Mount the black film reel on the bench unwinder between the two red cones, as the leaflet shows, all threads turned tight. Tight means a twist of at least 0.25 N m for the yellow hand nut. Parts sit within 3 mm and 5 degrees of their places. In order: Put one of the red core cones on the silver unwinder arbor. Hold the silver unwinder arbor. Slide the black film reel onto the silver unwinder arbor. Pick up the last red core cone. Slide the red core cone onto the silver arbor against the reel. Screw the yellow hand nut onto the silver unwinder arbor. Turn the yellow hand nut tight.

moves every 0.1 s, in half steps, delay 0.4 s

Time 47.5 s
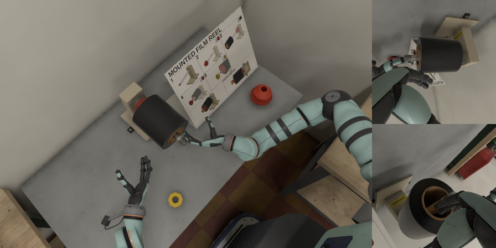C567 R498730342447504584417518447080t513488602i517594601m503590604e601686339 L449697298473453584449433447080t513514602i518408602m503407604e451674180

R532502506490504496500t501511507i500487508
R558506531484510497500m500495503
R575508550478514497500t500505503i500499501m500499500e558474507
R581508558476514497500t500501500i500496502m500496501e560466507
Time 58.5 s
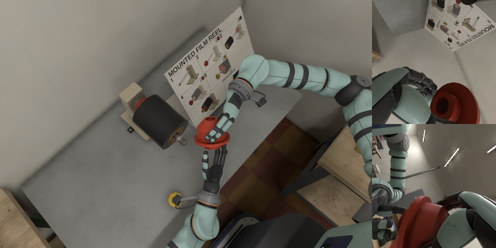C567 R507669313435560453486430430068t513499605i519580605m504579605e606673343 L507676305494429570445444438058t513496605i518425605m503425605e457685200

hold
hold
Lt500496500i500505500m500506500
Lt500491500i500511500m500511500
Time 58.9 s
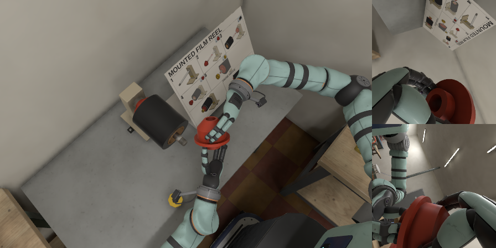C567 R507669313435560453486430430068t513499605i519580605m504579605e606673343 L507675307494429570445444438060t513497605i518424605m503424605e457683202

Lt500490500i500512500m500512500
Lt500490500i500512500m500512500
Lt500491500i500512500m500512500
Lt500490500i500499500m500499500
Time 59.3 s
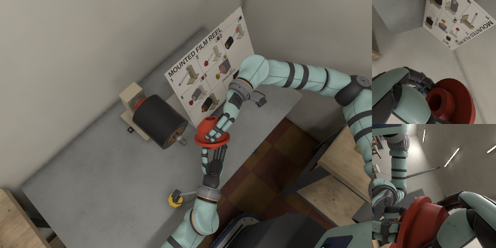C567 R507669313435560453486430430068t514498604i518580605m504579605e606673343 L507675307494429570445444438056t513496605i518427605m503427605e457683202

Lt500491498i500506498m500503498
Lt501480495i499513496m500506497
Lt502473491i499522494m501512496
hold
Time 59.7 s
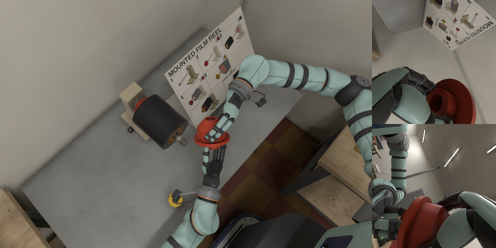C567 R507668313435560453487430430068t514499605i518580605m504579605e606673343 L507675307494429571445443438037t513487605i518437606m503437606e457683202

Lt503472491i500523494m501513497
hold
Li499522494
hold
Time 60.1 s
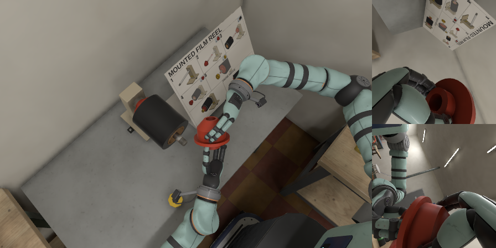C567 R507669313435560453486430430068t514499604i518580605m504579605e606673343 L507675307494429570445444438035t513485604i517437605m503437605e457683202

hold
Rt500517501i499489501m500494500
Rt499500500i500499500m500499500
R504494500t500499500i500501500m500501500
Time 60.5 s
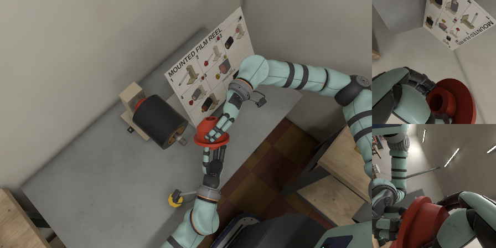C567 R507669313435560453487430430068t513499604i518580605m504579605e606673343 L507675307494429571445443439035t513485604i518438605m503438605e457683202

Rt500499500i500502500m500502500
Rt500499500i500502500m500502500
R506494500t500498500i500503500m500503500
R512484507t500493499i500507500m500508500
R521474517t500492498i500509498m500510499
R529462527
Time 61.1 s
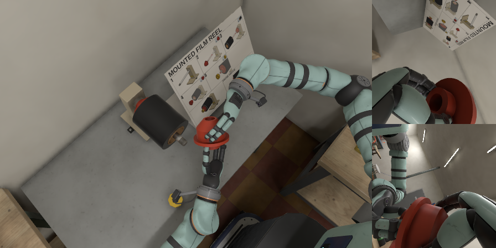C567 R507668313435560453486430430073t513496604i518582605m503581605e607673343 L507675307494429571445443439035t513485604i518438605m503438605e456683202

R536454532i500503499 L502496498
R533458528
R525468519 L502498498
R512482507 L504518496494492502500
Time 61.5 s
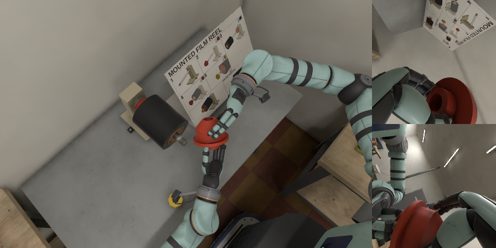C567 R511663318435560453486430430080t513489603i518591603m503590605e610670343 L507675306494429571445443438035t514485604i518438605m503438606e456683202

L506542494486482505500
R500496498 L510564496478474505500e509504526
L512580495470468505500t501471491
L512580495466466506500
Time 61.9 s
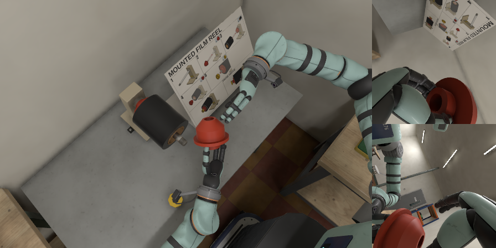C567 R517657323435560453486430430080t513487602i518591603m503592604e613666344 L507676307493430571446443438035t514485604i518438605m503438606e457684202

L508576498466464506500
L504568498466466504500
L502562498464466502500
L498558500464466502500
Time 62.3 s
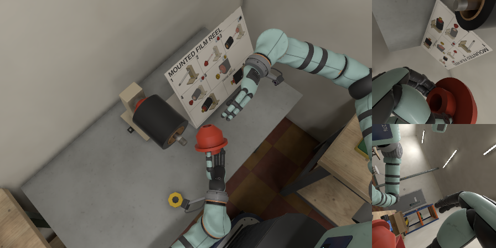C567 R517657323435560453486430430080t513487602i518591603m503592604e613666344 L508692306480444580461429441035t514485604i518437605m503438606e460688208

L496554502464466500500e546538534
L496554502464466500500e550538534
L496554502464466502500
L496556502466466502500
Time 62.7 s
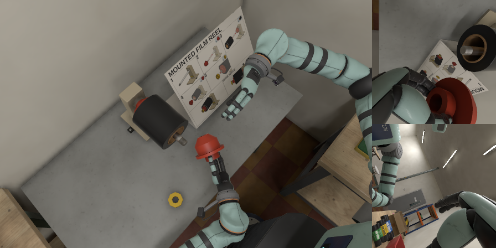C567 R517657323435560453486430430080t513487602i518591603m503592604e613666344 L508709307460465585478414454035t513485604i518437605m503438606e469697215

L494552504468468500500
L486538511476476499500
L481520515486486501500
L486506509494492500500
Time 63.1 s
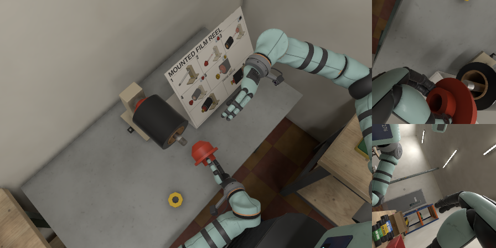C567 R517657323435560453486430430080t513487602i518591603m503592604e613666344 L507723307439487578488404475035t513485604i518437605m503438606e481706221

hold
L498496498500500500500
hold
L500496496
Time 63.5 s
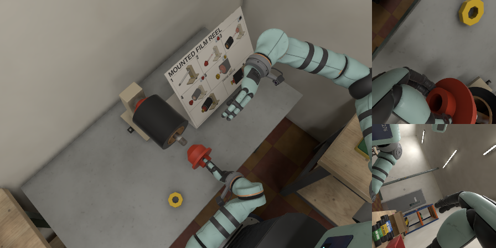C567 R517657323435560453486430430080t513487602i518591603m503592604e613666344 L503731310428499569491401489035t513485604i518437605m503438606e487708225

hold
hold
R500498494
hold
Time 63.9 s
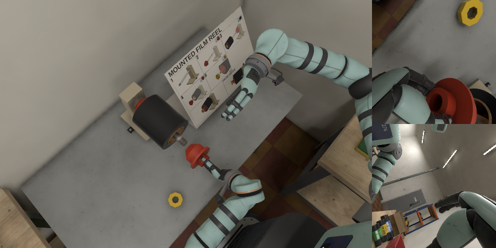C567 R517657323435560453487430430080t513487602i518591603m503592604e613666344 L503731310428500569491401490035t513485604i518437605m503438606e487708225

R500496494
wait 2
L498496498
L496496500
L494494504502502502500
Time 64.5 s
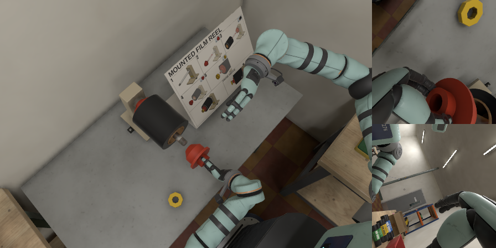C567 R517657323435560453486430430080t513487602i518591603m503592604e613666344 L503731310428500569491401490035t513485604i518437605m503438606e487708225

L492494504
L492496504500502500500
L492496504500504500500
L492494504
L494496504502502502500
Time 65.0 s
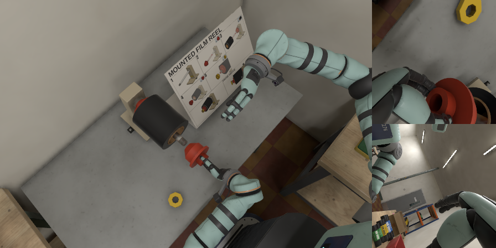C567 R517657323435560453486430430080t513487602i518591603m503592604e613666344 L502731312428499570491401489035t513485604i518437605m503438606e486707226

L492496504
L492496504
L492496504
L492496504
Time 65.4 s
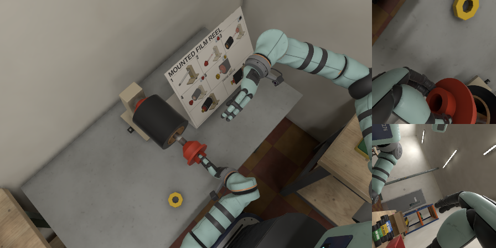C567 R517657323435560453486430430080t513487602i518591603m503592604e613666344 L500731313430499571491401489035t513485604i518437605m503438606e485706226

L492496504
L494496504
L496494500
hold
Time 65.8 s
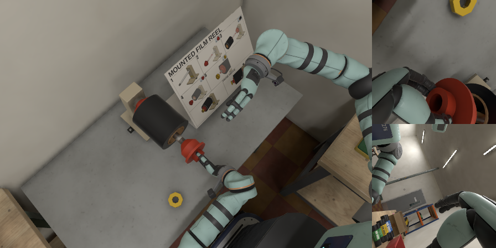C567 R517657323435560453486430430080t513487602i518591603m503592604e613666344 L498731315430498571492401489035t513485604i518437605m503438606e484704227

hold
L492496506
L483498515
L475498521500498500500
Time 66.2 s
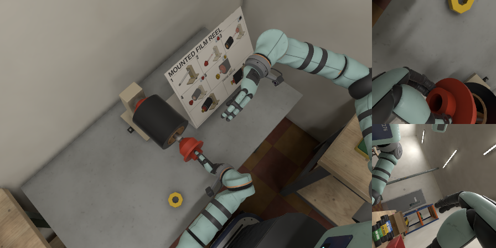C567 R517657323435560453486430430080t513487602i518591603m503592604e613666344 L497731316430498571491401489035t513485604i518437605m503438606e484704227

L469496526
L473496525
L479496519
L481496515
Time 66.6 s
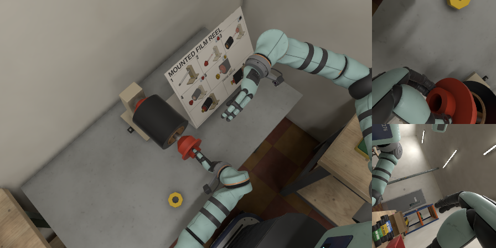C567 R517657323435560453486430430080t513487602i518591603m503592604e613666344 L494731319429499571492401489035t513485604i518438605m503438606e484702229

L483496513
L481494515502500502500
L477494519t500471492m501512496
L479494517500500500500
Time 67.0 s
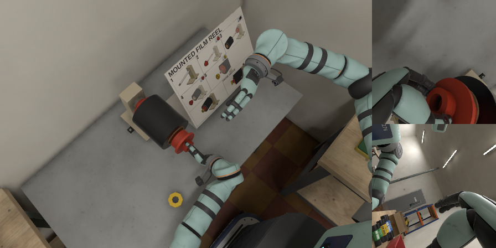C567 R517657323435560453486430430080t513487602i518591603m503592604e613666344 L489731325429499570491401489035t513485604i518438605m503438606e483698231

L486496511
hold
L500494498
hold
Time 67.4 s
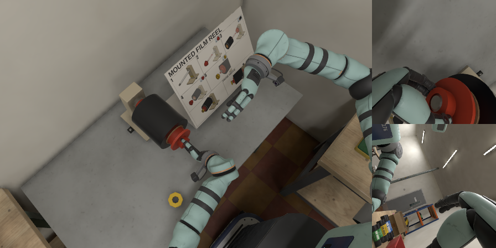C567 R517657323435560453486430430080t513487602i518591603m503592604e613666344 L484731328429498570492401489035t513485604i518437605m503438606e484696233

hold
hold
hold
L500494498
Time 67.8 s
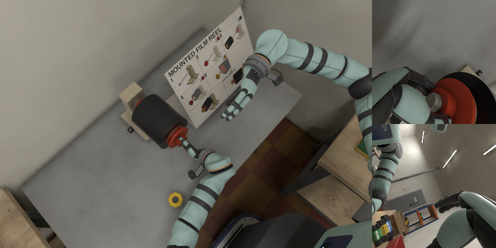C567 R517657323435560453486430430080t513487602i518591603m503592604e613666344 L484731329429498570492401489035t512485605i518438605m504438605e484696234

L496494502
L492494504t502471491
L490494506
L490494506
L492494504
L492494504
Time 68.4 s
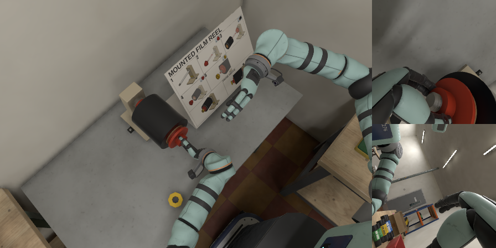C567 R517657323435560453486430430080t513487602i518591603m503592604e613666344 L483731330429498570491401489035t512485605i518438605m504438605e484695234

L492494504
L490494506
hold
hold
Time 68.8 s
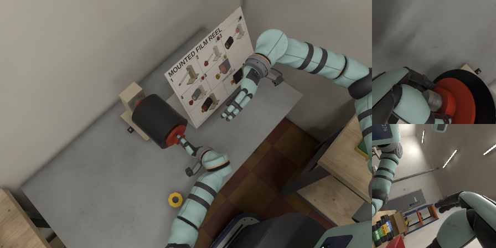C567 R517657323435560453486430430080t513487602i518591603m503592604e613666344 L481731331429498570491401489034t513485605i518437605m504438605e484694235

Lt501473493i499521495
Lt500487497i499510498m500506498
Lt500500499i500499500m500500501
L492494504t500501500m500499500
